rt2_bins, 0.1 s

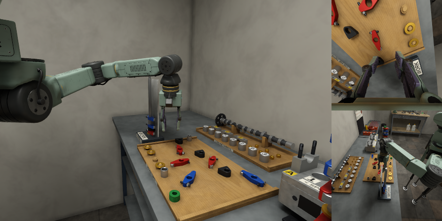R 677 -138 117, 16 11 -98, -57 82 0, 43. Base. Camera 138 -583 327, 73 65 -21, 66 -75 0

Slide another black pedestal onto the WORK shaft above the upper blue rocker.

0 133 106 122 121 135 162 163 128 128 128
